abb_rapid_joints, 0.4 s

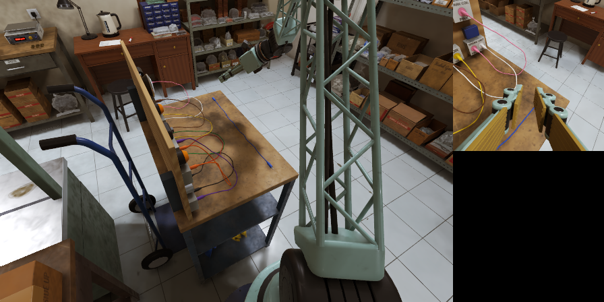R joints 31 48 90 75 47 58, 982 -294 1048, 63 44 -64, 56 -83 -1, 24. Torso joints 155. Camera 51 173 1585, 61 -31 -73, -46 -89 0
MoveAbsJ [30.9,48.0,90.0,74.6,46.5,58.0], vmax, fine, tool0;
g_MoveTo 23.7;
Set_torso [154.9];

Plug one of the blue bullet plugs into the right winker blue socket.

MoveAbsJ [28.3,47.0,98.8,93.3,31.4,50.9], vmax, fine, tool0;
